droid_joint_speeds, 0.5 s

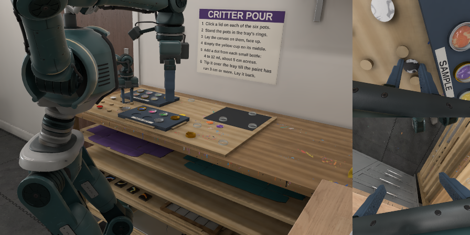R joints -10 129 34 122 -48 85 -135, 325 -261 302, 0 0 -100, 0 100 0, 110. L joints 104 134 -112 115 -104 83 90, 136 567 24, 0 0 -100, 96 29 0, 31. Torso joints 412. Base. Camera 300 -1020 500, 5 94 -34, 100 -5 2

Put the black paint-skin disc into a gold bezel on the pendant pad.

[0.00, 0.00, 0.00, -0.01, 0.00, 0.01, 0.00, 0.00, 0.00, 0.00, 0.13, 0.07, 0.05, 0.12, -0.01, 0.74, -0.002, 0.000, 0.000, 0.000]
